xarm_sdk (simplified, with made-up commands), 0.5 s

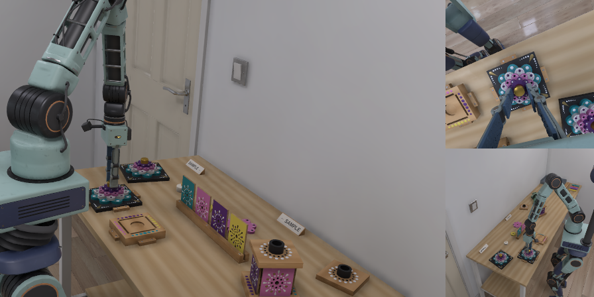R 349 204 74, -1 0 -100, 30 95 0, 35. Base. Camera -448 -1085 723, 66 67 -33, 73 -67 10
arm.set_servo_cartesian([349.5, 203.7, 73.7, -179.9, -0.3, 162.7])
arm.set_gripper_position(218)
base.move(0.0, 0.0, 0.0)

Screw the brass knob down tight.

arm.set_servo_cartesian([348.3, 203.8, 73.4, -179.8, -0.4, 116.9])
arm.set_gripper_position(122)
